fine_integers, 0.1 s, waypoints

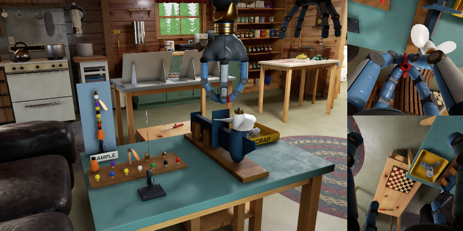R 717 54 423, 0 0 -100, 0 100 0, 195, tips 0 -110 179, 109 0 179, 0 109 179, -109 0 179. L 408 450 255, 0 0 -100, 99 -17 0, 17, tips 0 18 178, 18 0 179, 0 -18 179, -19 0 178. Camera -388 605 439, 96 0 -29, -2 -100 -3
71743,5354,42334,-5,-31385,35,19540,0,-10957,17893,10937,2,17900,0,10938,17899,-10938,2,17899,40773,44986,25488,-23999,-20202,-36,1690,0,1802,17836,1759,36,17883,21,-1848,17859,-1891,43,17825

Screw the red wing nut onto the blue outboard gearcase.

71744,5368,42332,-6,-31407,18,19540,0,-10955,17894,10935,2,17900,0,10935,17900,-10935,2,17900,43593,40451,25401,-24035,-20220,40,222,0,552,17086,-190,36,16733,21,102,16809,-91,-57,16775
